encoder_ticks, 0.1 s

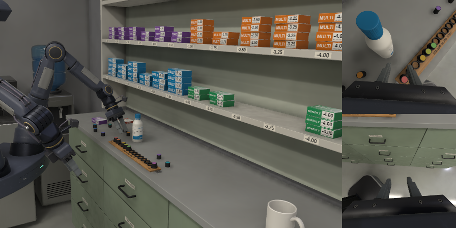R joints 13 16 -4 101 13 46 103, 488 -276 96, 32 38 -87, 76 -65 0, 42. L joints -32 24 -63 110 42 32 110, 492 333 68, 48 -10 -87, -20 -98 0, 42. Torso joints 522. Camera 941 -1275 548, -12 97 -23, 99 13 4
2194,2227,2003,3202,2199,2576,3220,42,1685,2326,1333,3297,2531,2412,3295,42,522

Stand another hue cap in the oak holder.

2193,2227,2003,3202,2199,2576,3221,42,1719,2313,1293,3295,2536,2403,3319,42,522
